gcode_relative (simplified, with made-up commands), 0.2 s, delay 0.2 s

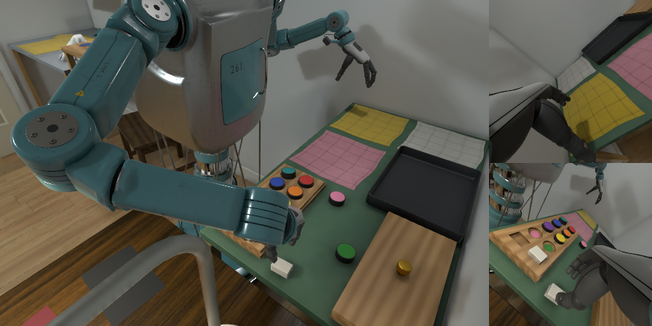R 419 -304 67, 0 1 -100, 6 100 1, 41, tips 15 19 124, 21 75 125, 4 74 126. L 333 460 144, 0 0 -100, -100 0 0, 96, tips 15 12 123, 21 -106 124, 4 -106 125. Base. Camera 554 -647 552, -43 67 -60, 84 54 -1

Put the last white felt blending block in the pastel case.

T1 G91 G1 X0.3 Y0.2 Z-12.6 A0.0 B0.0 C0.0 S41.2
